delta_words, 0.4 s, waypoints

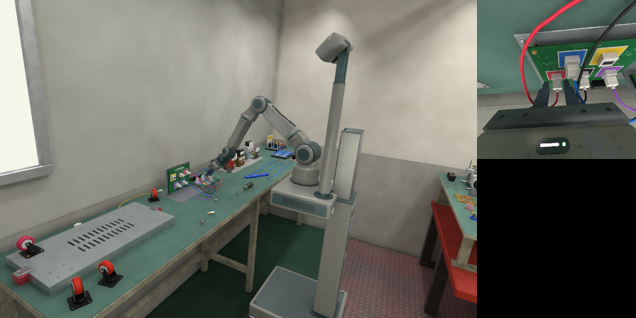R -159 610 1738, -55 77 33, -49 1 -87, 28. Base. Camera 658, 2 28 96, 100 -6 0

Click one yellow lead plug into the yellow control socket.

R right 34 up 76 near 19 cw 1 B500500500
